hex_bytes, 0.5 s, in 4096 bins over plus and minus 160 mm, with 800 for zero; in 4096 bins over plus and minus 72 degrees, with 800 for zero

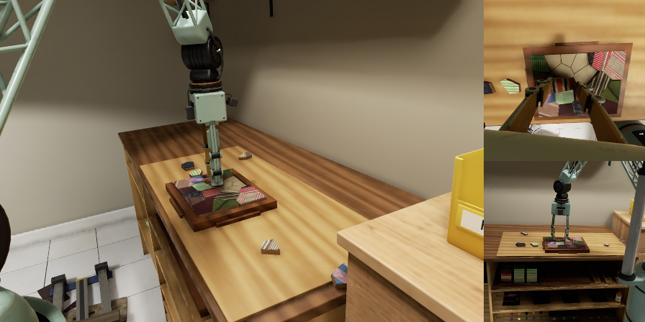R -106 358 923, 0 100 -1, 25 -1 -97, 65. Base. Camera 1230, -2 33 94, 100 7 0

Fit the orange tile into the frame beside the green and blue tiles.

7C17E884E808807800AF5800800800
